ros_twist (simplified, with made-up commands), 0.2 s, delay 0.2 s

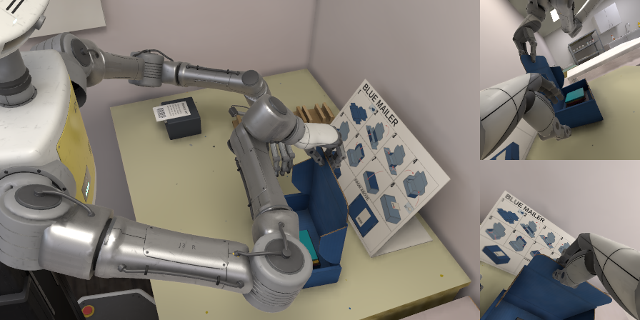R 663 42 274, 24 1 -97, 97 1 24, 0, tips 17 44 134, 24 56 135, 6 57 135, -11 59 131. L 577 189 112, -2 -55 -83, -26 81 -53, 59, tips 12 -13 134, 25 -89 136, 7 -89 135, -11 -89 131. Base. Camera 328 -710 1074, 12 70 -71, 99 -16 1

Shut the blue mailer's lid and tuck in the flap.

right_twist: {linear: {x: 0.000, y: 0.000, z: 0.000}, angular: {x: 0.00, y: 0.00, z: 0.00}}
right_gripper: {position: 0.000}
right_thumb: {thumb_x: 0.000, thumb_y: 0.000, thumb_z: 0.000}
right_index: {index_x: -0.001, index_y: 0.004, index_z: 0.004}
right_middle: {middle_x: 0.000, middle_y: 0.000, middle_z: 0.000}
right_ring: {ring_x: 0.000, ring_y: 0.000, ring_z: 0.000}
left_twist: {linear: {x: -0.002, y: -0.041, z: -0.048}, angular: {x: 0.11, y: -0.23, z: -0.27}}
left_gripper: {position: 0.060}
left_thumb: {thumb_x: 0.000, thumb_y: 0.000, thumb_z: 0.000}
left_index: {index_x: 0.000, index_y: 0.000, index_z: 0.000}
left_middle: {middle_x: 0.000, middle_y: 0.000, middle_z: 0.000}
left_ring: {ring_x: 0.000, ring_y: 0.000, ring_z: 0.000}
cmd_vel: {linear: {x: 0.000, y: 0.000}, angular: {z: 0.00}}
